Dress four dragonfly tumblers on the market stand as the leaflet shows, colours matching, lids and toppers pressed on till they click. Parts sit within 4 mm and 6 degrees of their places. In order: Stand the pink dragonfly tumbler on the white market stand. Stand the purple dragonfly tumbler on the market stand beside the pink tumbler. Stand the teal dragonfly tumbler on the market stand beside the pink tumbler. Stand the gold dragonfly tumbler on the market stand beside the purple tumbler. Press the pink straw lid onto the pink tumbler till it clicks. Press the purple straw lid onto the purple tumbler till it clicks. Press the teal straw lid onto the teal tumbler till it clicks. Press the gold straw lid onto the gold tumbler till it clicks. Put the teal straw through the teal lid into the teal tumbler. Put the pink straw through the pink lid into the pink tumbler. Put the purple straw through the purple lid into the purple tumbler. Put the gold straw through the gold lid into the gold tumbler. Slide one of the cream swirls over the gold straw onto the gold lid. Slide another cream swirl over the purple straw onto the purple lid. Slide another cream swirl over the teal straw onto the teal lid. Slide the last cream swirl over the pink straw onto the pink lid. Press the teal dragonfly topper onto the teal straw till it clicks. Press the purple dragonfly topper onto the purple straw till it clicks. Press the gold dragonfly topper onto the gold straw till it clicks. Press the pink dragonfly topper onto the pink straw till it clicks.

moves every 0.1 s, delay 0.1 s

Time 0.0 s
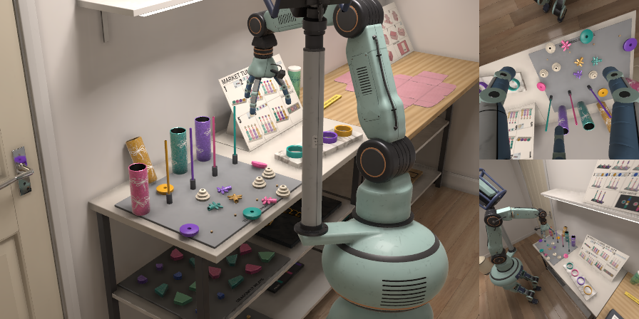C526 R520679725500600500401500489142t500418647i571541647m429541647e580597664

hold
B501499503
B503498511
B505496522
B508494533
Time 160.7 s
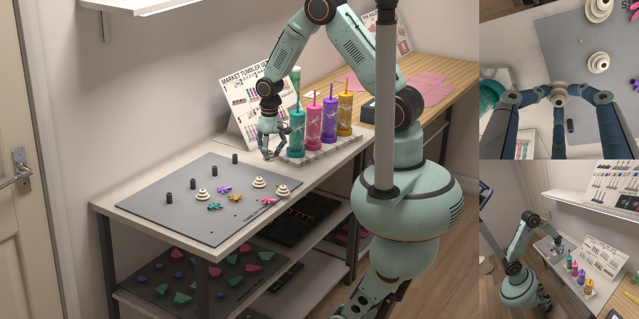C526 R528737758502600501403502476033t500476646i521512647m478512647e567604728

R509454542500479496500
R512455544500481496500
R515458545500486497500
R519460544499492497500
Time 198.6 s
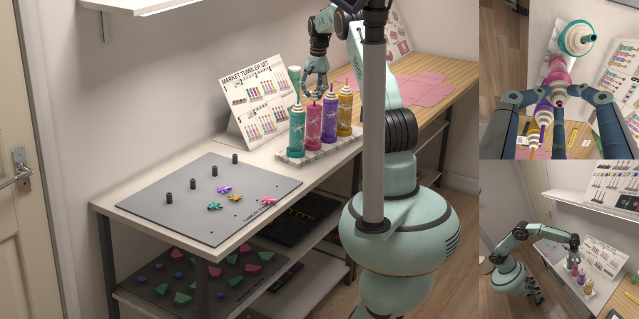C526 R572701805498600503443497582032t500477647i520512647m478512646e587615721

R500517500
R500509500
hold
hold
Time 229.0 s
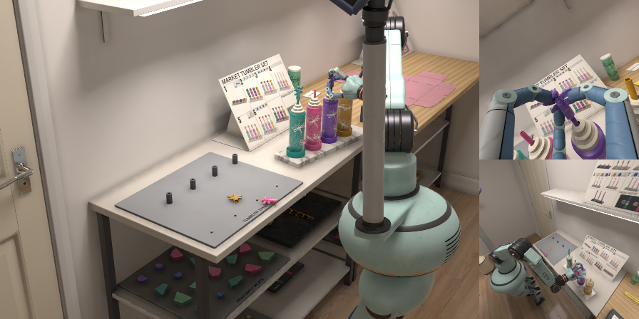C526 R587694822433492574529589536026t500480632i521511632m482510632e615626730

R500511500t500511493i479493487m517495489
Rt500513492i477493486m518495488
Rt500514491i479492487m517492487
hold
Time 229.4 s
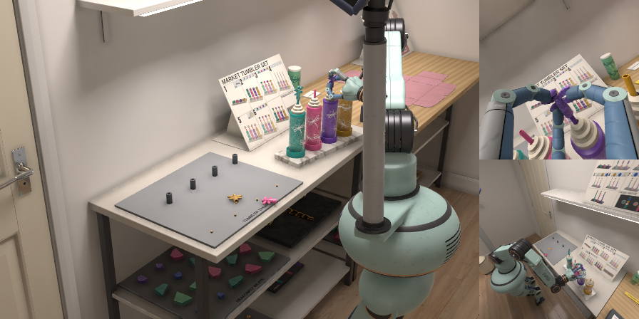C526 R587695822433491574527589536025t500479633i521507632m483508632e615627731

R500508500t500513492i481494489m515494489
R500502500500500499500t500511494i484496492m512496492
R500496500500500498500t500510495i486498494m510497494
R500487500t500508496i488498495m509498495
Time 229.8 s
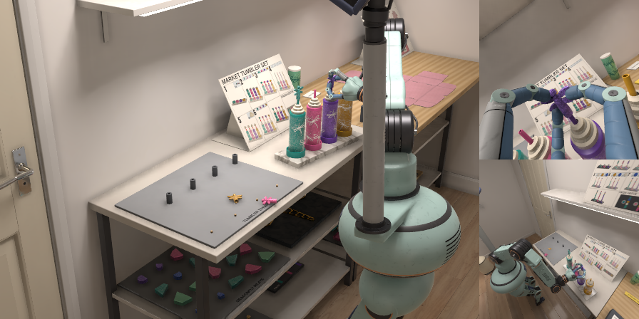C526 R588695822433491574527589535025t500478633i521507632m483507632e615627730

R500479499t500506497i490496495m508497495
R500484499t500505498i491496495m508497496
Rt500504498i491496496m507497496
Ri491496496m507498496
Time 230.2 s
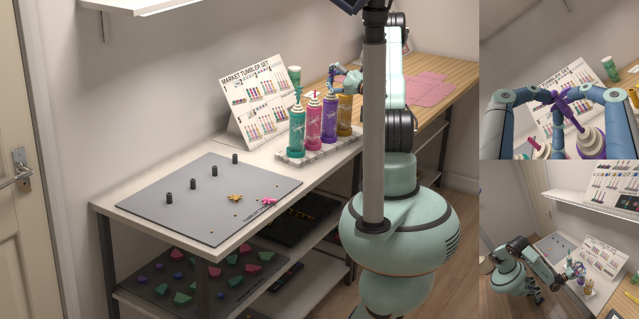C526 R588688822433492574529589536027t500479632i521510633m482509633e615622727

Rt500504498i492496496
hold
Rm506498497
R500501500
R500507500501499500500
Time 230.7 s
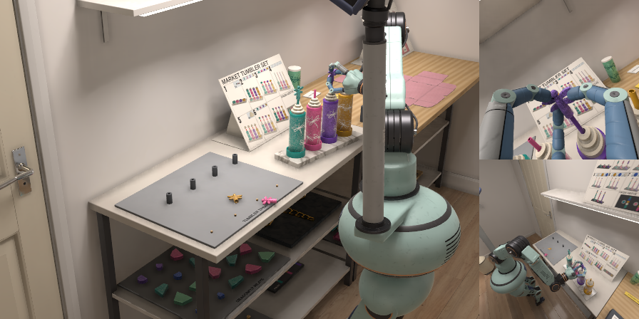C526 R588688822433492574529589535027t500479633i521510633m482509633e615622727

R501514500501498500500t500503499m506499497
R501514500
R500511500i493496496
R500506500
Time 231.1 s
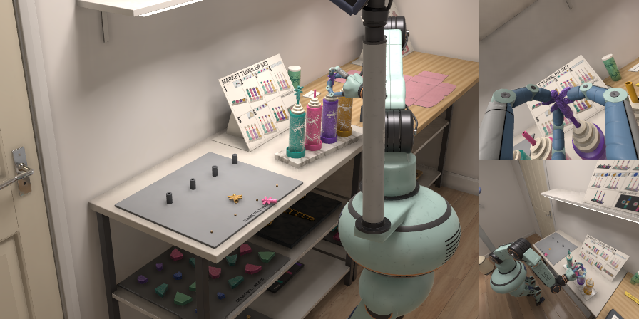C526 R588693822431492572528589537027t500479633i521510633m482509633e616626730

hold
hold
Ri494496496
Rt500501499i497498499m502500499
Rt500499500i500501500m499500500
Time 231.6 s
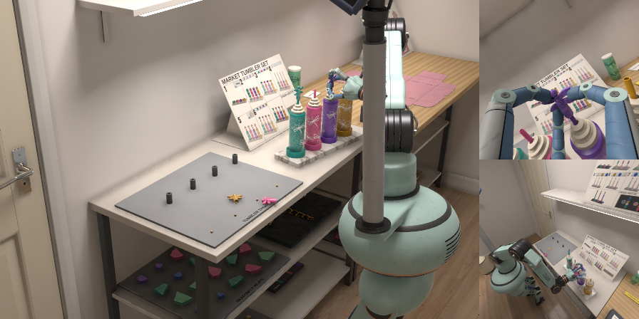C526 R588694822431492572528589537028t500478633i521509633m482509633e616627730

Rt500497500i502501500m498502500
Rt500495500i504502500m496503500
Rt500489501i511508504m488509503
Rt500490502i511509504m488509503
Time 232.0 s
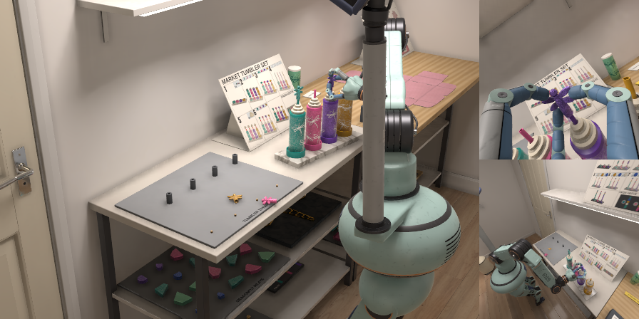C526 R588694822431492572528589537036t500474633i525511634m478511633e616627730

Ri506506502m493505503
Rt500498501i500501500
hold
Rm501500500
Ri499500499
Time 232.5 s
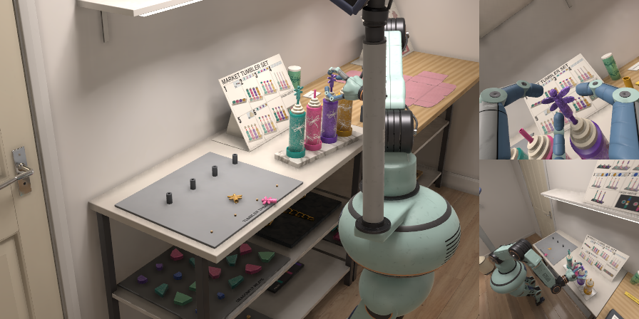C526 R588694822431492572528589537055t500466635i531518637m469518637e616627730

Rt500499501
R500500499i499500500
R506502491500499499500
R513503481500499497500t500501499i497498497m503498496
R508506470502496488500t500503498i498499500m501499500
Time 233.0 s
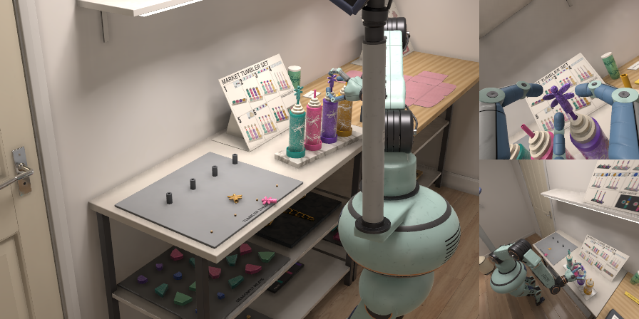C526 R589695819431493572529588537054t500465636i530517636m470518636e617627730

R497509463505493477500t500504498i496498498m504498499
R486511463507490471500t500502497i499500498m501499498
R481512467508487470500t500500501i498499499m502499499
R478512470510485470500t500502500i496498498m504498497
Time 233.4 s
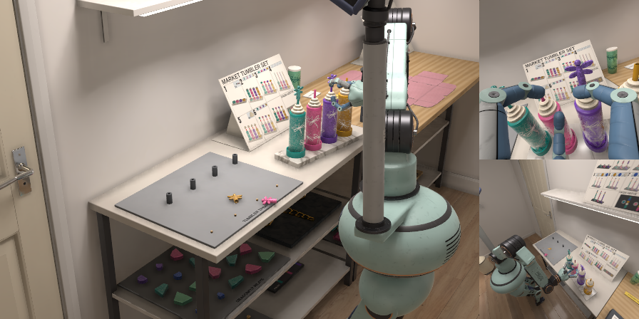C526 R587699804424511564551571548047t500468633i527516633m473515634e619618724

R477511471511484471500t500500499i501500499m499501499
R477510473511483473500
R477510474511482474500
R477510475512481475500
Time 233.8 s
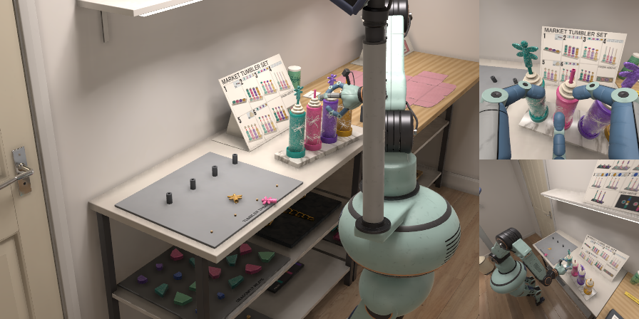C526 R577705792421535550560537570047t500468633i527515632m473516633e613610718

R476509476513480476500
R476509477514479477500
R477509477513478479500
R477510477513477480500
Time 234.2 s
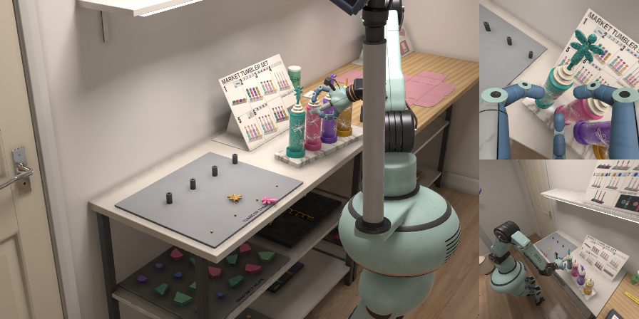C526 R567710781424554536543501590048t500468633i528516632m472516633e606603713

R477509478513476481500
R477509479514475482500
R477509479513475484500
R477509480513474485500
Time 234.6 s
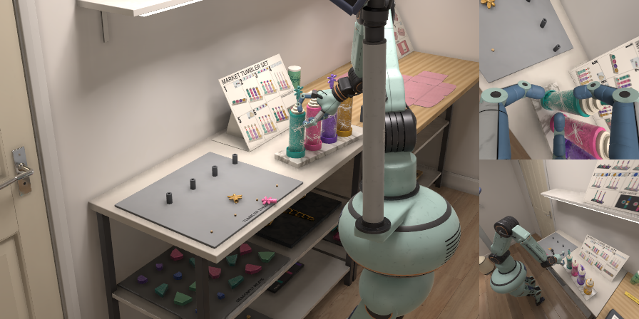C526 R559714772429567523510477597048t500468633i528516632m472516633e599600708

R478508480513473485500
R478509480513472486500
R478509480513472488500
R478508481513472489500
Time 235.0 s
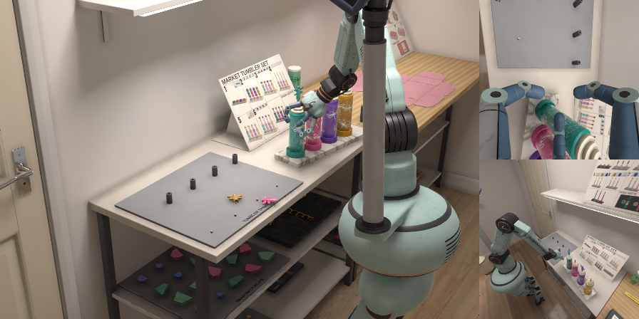C526 R548718762440579510460460582048t500468633i528516632m472516633e591598705

R479508481513472489500
R479509481512471490500
R479509481511470491500
R479508481511470492500
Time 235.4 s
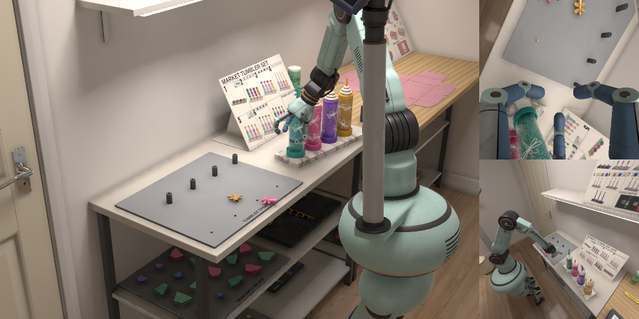C526 R540722754449586503428456553048t500468633i528516632m472516633e584598702

R480508481511469492500
R480509482511470493500
R480509482511469494500
R481509481510469494500
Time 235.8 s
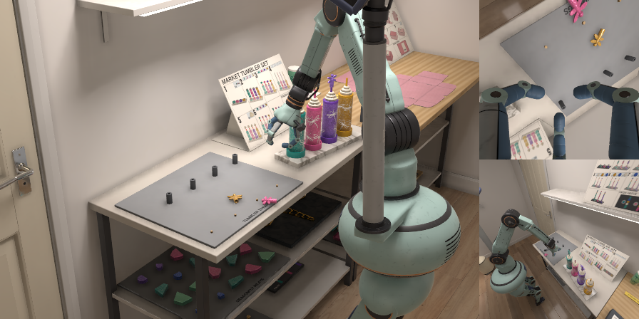C526 R531726745461592497408461501048t500468633i528516632m472516633e577598700

R481509482509469494500
R481508482509469495500
R481508482509468496500
R482509482508468496500
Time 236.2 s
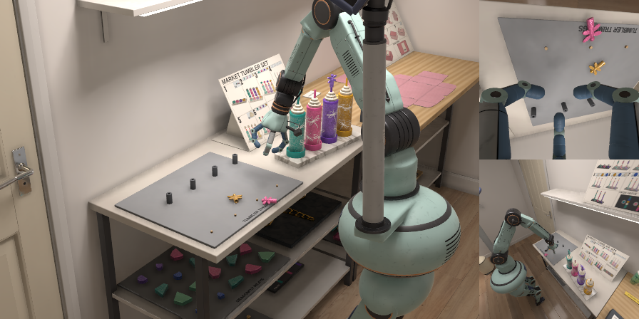C526 R522730737471596494416472453048t500468633i528516632m472516633e569600697

R482510483507469496500
R482510483507468496500
R482509482507467496500
R483510481507467496500
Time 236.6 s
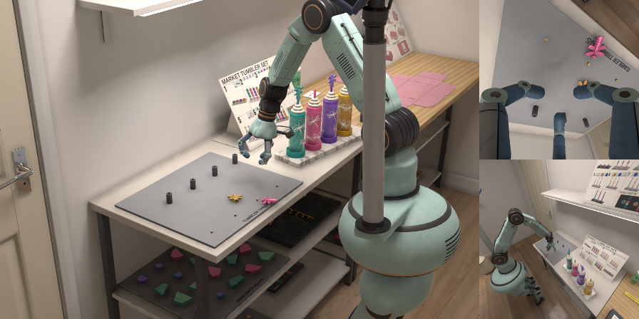C526 R516734731479598493442482421048t500468633i528516632m472516633e562602695

R482511482506468496500
R482511482505468497500
R483512482505468497500
R483513482505468496500
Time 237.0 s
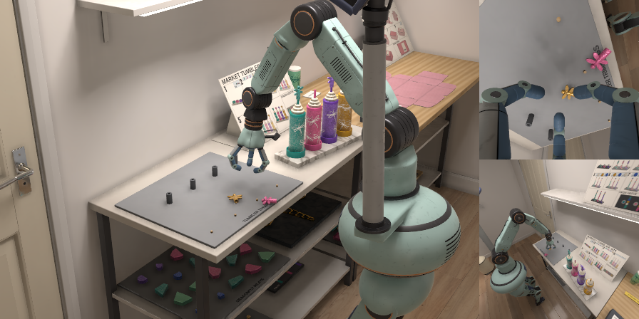C526 R508739722489599494492493401048t500468633i528516632m472516633e554606692

R483515482505468496500
R483517482504468496500
R485521483504470496500
R489522487503478497500
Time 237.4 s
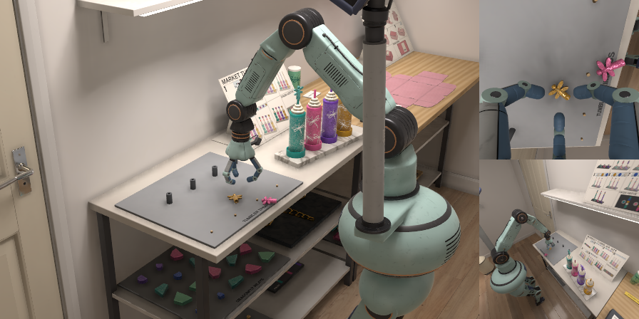C526 R500746714498600498540499408048t500468633i528516632m472516633e545611688

R493520492501488499500
R497513497500494500500
hold
hold
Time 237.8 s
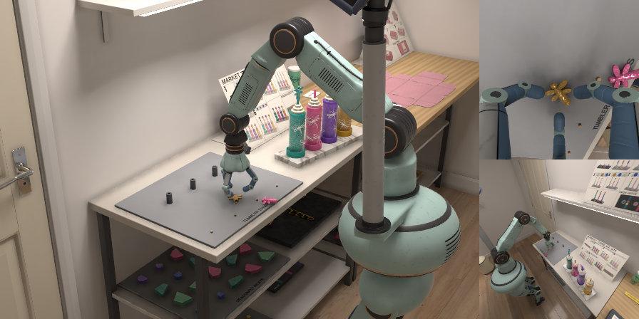C526 R498753711500600500555500417048t500468633i528516632m472516633e539617687

hold
R500500500
R499503500
R498512500500501500500
R498518500
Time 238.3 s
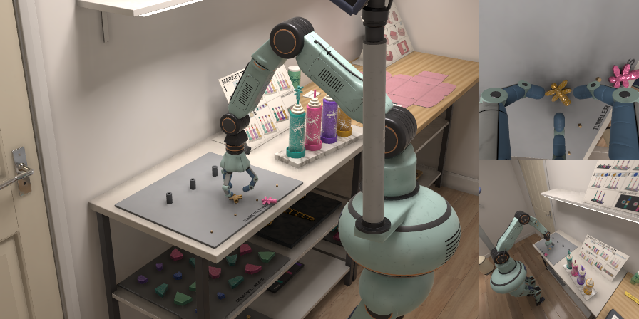C526 R498754711500600500555500416048t500468633i528516632m472516633e539618688

R499519500500501500500
R500515500
hold
hold
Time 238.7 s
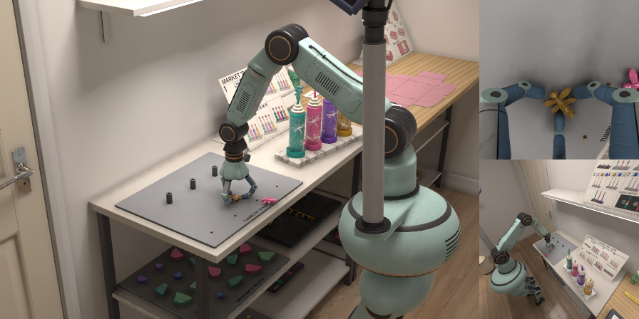C526 R497760711500600500554500416048t500468632i528516632m472517632e536623689

R500504500t500500501i500500501m500499501
hold
R500503500
R500502500
R500501500t500505501i495498501m504497501
hold
Rt500504500m504497500
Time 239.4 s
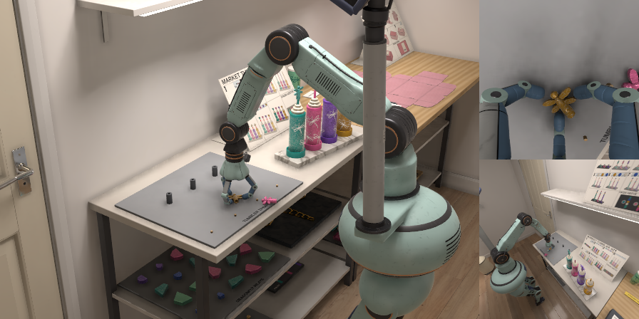C526 R497760711500600500554500416047t500469633i527516632m473516633e536623689

Rt500506500i496497500m505497500
Rt500506500i496497500
Ri496497500m505498500
Rt500503500i500501500m501500500
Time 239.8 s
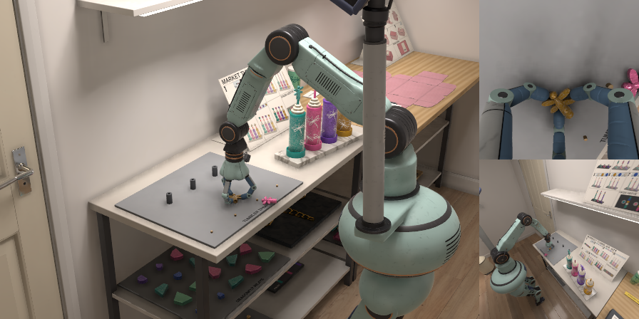C526 R497760711500600500554500416035t500476633i523513633m477513633e536623689

Rt500499499i498499499m502499499
Rt500504497i491495495m509495495
Rt500509494i484491490m515491490
Rt500511493i483490489m517491489
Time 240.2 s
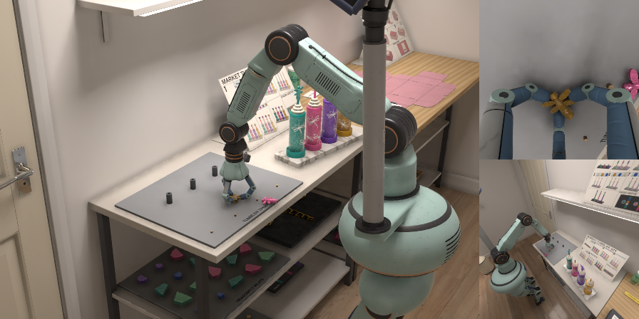C526 R497761711500600500554500416030t500478632i521511631m480511632e536623689

Rt500510494i484492490
Rt500511494i484491490m516493491
Rt500508496i487493493m512495494
Rt500506497i488494494m510496495
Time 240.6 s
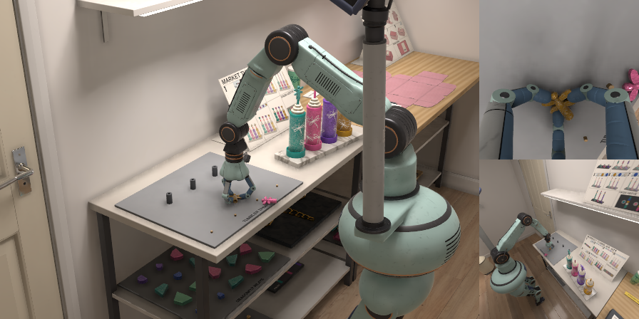C526 R497761711500600500554500416026t500479631i520510631m481509630e536623689

R500496500m511496495
R500489500
R501482501500501500500
R503478503500504500500
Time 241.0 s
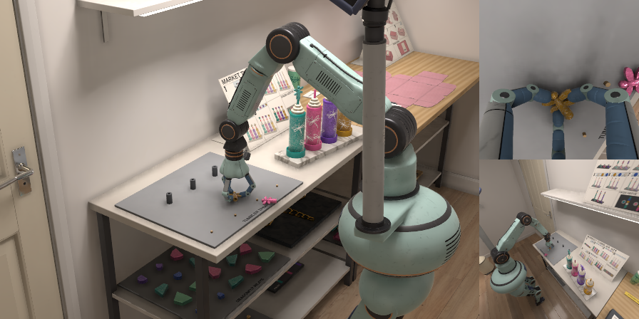C526 R497758711500600500554500416027t500479631i520511631m481509631e537621689

R507477507499511501500
R514475514497520503500
R519473520496528504500
R521475522496532504500
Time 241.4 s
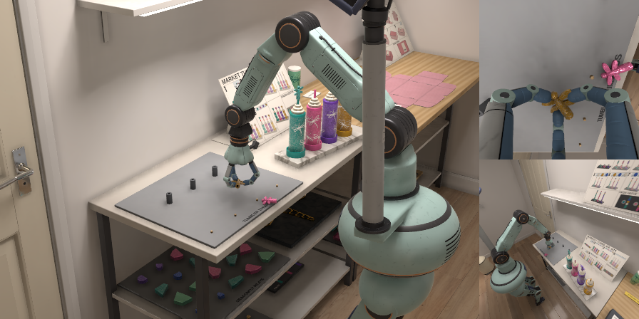C526 R502747716496600498534499406027t500479631i520511631m481509632e543614689

R522478523496533504500t500508496i487492492m514495492
R522480523495534503500t500509496i485491491m515495491
R523481523494534503500t500510494i483490489m517494489
R523483523494533504500
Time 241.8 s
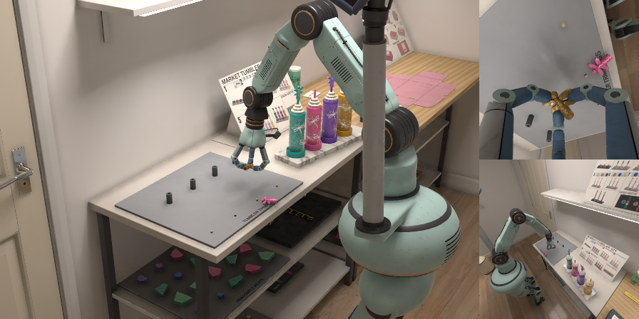C526 R511737725488599495484493402027t500479631i520510631m482510631e555606692

R523483523495533504500t500512494i482490489m517493490
R523483523494534504500
R523484523493534504500
R523484523493533505500
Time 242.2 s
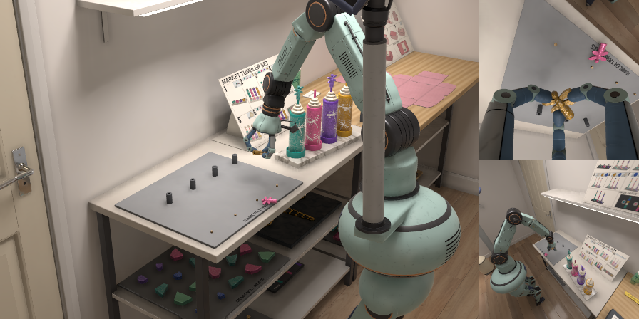C526 R521730736479598494439482423026t500480632i520510631m482510631e565601695

R523485522493532505500
R524484523492533505500
R523485522492532506500
R523485523492532507500
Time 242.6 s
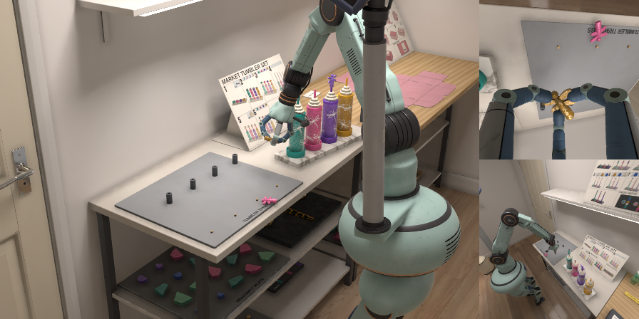C526 R531723745468595496412469464026t500480632i520510632m482510631e574598697

R524485523491532507500
R525485523490532507500
R525485524489532508500
R525485524489531509500
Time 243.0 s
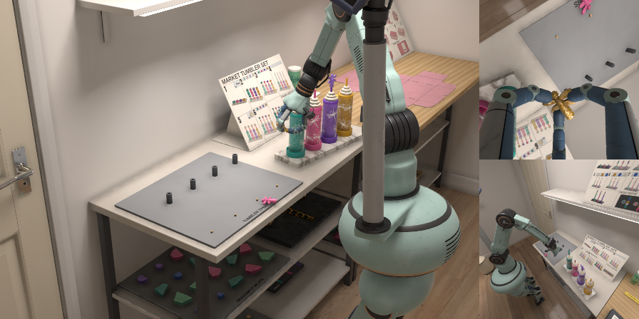C526 R541716756457590501410457513026t500480632i520510632m482510631e583595698

R524485524489531510500
R525485525489531511500
R526485525489530512500
R526485526488529513500
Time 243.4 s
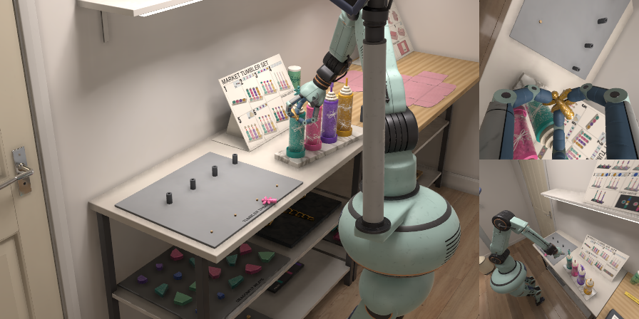C526 R551709766446583509435451558026t500480632i520510632m482510631e590595700

R526484527487528513500
R526484527487528514500
R526485527487528516500
R526485528487527517500
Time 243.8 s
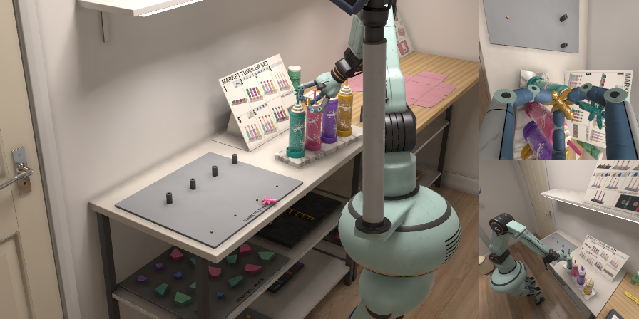C526 R563702778435574519477457587026t500480632i520510632m482510631e598596703

R526484529486526518500
R525485529486525519500
R524485529486524519500
R524486529486523521500
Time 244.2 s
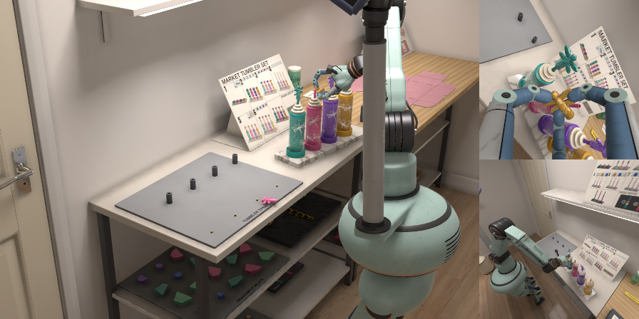C526 R573695791427560532522477595026t500480632i520510632m482510631e606599707

R524486529486522522500
R524486530485521523500i481489488m517493490
R524486531485520524500
R524487532486519526500
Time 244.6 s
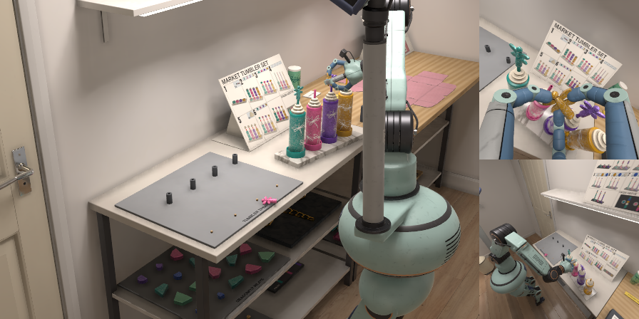C526 R584688804422544544554511584026t500480632i520510632m482510631e613604712

R523488532486517526500
R522489532486516527500
R521490533487514529500
R521493534487513529500
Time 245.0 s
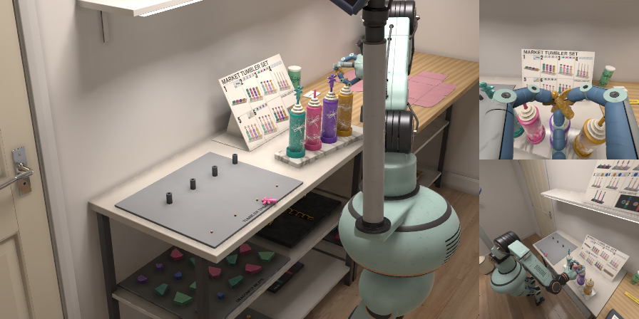C526 R593682819421524557560550563026t500480632i520510632m482510632e619611719

R520496535488512530500
R518501535489510530500
R515506531492508527500
R509513521495505518500
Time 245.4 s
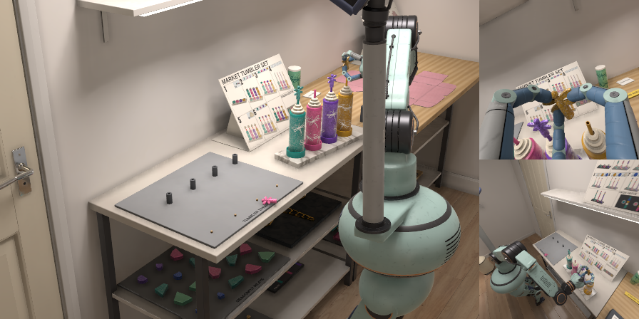C526 R602681834425501566538582542026t500480632i520510632m482510632e624624727

R504514511497503510500
R501509504i481490488
R500503501t500508496i485492492m512495494
hold
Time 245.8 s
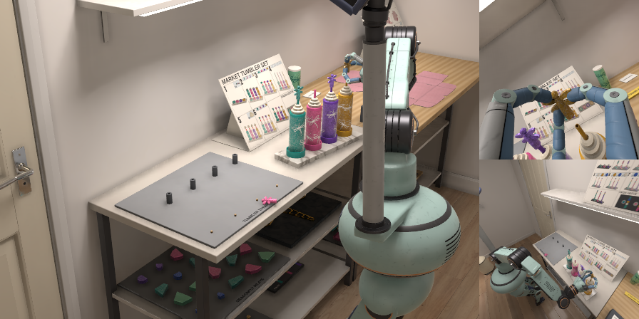C526 R604685839428493569528588538026t500480632i520510632m482510632e626634732

hold
R500505500499499501500i485492491m513495493
R500510500498498501500
R500513500
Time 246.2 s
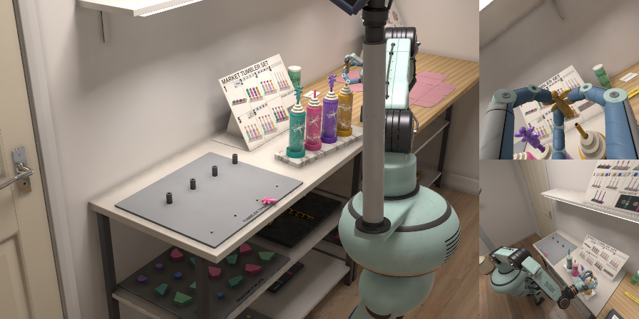C526 R604686839428493569528589537026t500480632i520510632m482510632e626635732

R500511500
R500510500
R500509500
R500508500499500500500
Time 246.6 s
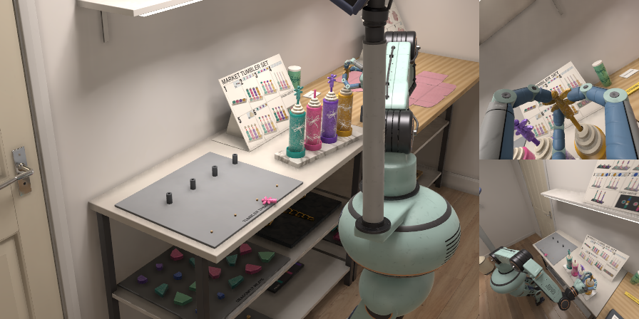C526 R604691838427494568527589537026t500480632i520510632m482510632e626638733

R500507500
R500505500
hold
hold
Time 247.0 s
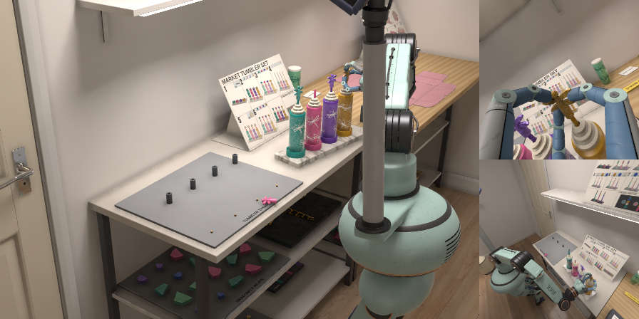C526 R604694838427494568527589536026t500480632i520510632m482510632e627640734

R500502500
R501505500
R501509500499500501500
R500512500498500502500t500510494i483492489m514496492
R500511500t500512493i480493488m515496491
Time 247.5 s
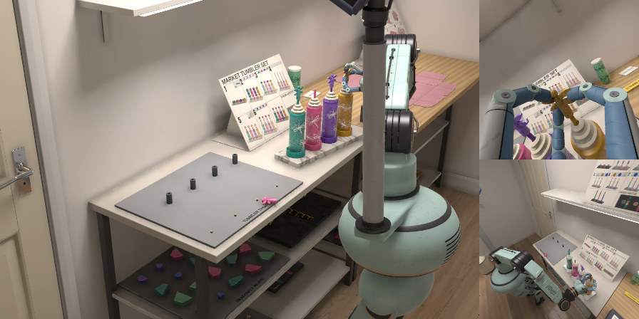C526 R604694838427494568527589536026t500479633i521509632m482509632e627641734

Rt500514492i478493487m516495490
Rt500515491i479493487m516493488
hold
Rt500514492i481495489m515494489
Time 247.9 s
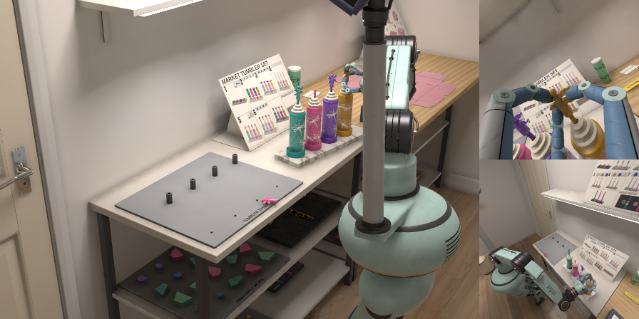C526 R604695838427493568525590536025t500478633i521506632m484507632e627642735

R500503500500500499500t500511494i483497492m512496492
R500497500501500498500t500510495i486498494m509497494
R500487501t500508496i487498495m508498495
R499480500t500507497i489497495m507498496
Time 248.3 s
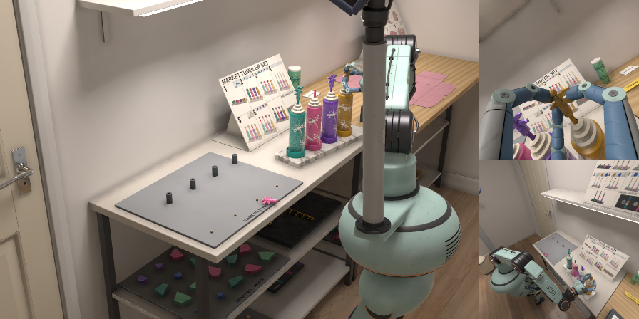C526 R604694838427494568526589536026t500479633i521508633m483507632e627641734

R499484499t500505497i491495495
Rt500505498i491495495m507498496
Rt500504498
Ri491496496m506498497
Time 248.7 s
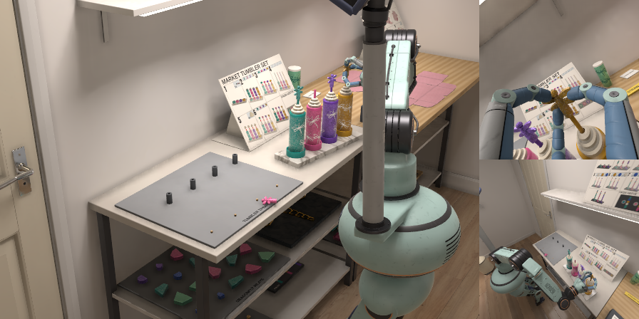C526 R604689838427494568527589536026t500479633i521509633m482509633e626637733

hold
Ri492496496m506499497
R501503500500499500500t500504498
R501507500501498501500
